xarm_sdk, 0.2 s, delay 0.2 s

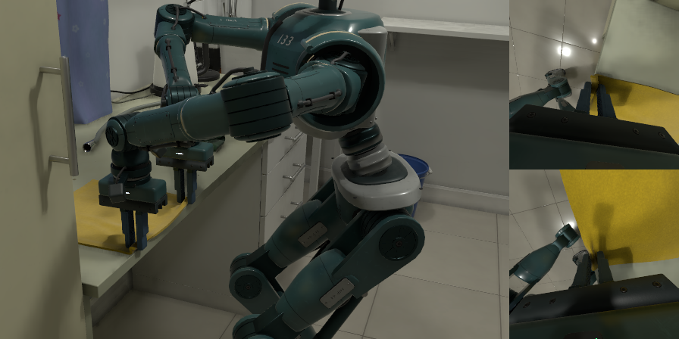R 322 97 765, -2 1 -100, 92 -39 -2, 13. L 407 290 765, -2 1 -100, 92 -39 -2, 13. Base. Camera 285 1264 1299, -8 -92 -37, -100 8 3
right.set_servo_cartesian([322.1, 96.6, 764.9, -178.9, 0.0, 67.2])
right.set_gripper_position(103)
left.set_servo_cartesian([407.2, 289.6, 765.1, -178.9, -0.2, 67.3])
left.set_gripper_position(99)
base.move(0.0, 0.0, 0.0)

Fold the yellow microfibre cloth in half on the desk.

right.set_servo_cartesian([329.6, 93.3, 760.8, -178.3, 0.3, 67.2])
right.set_gripper_position(49)
left.set_servo_cartesian([413.2, 288.2, 759.9, -178.1, -0.3, 67.3])
left.set_gripper_position(44)
base.move(-0.1, 0.0, 0.0)
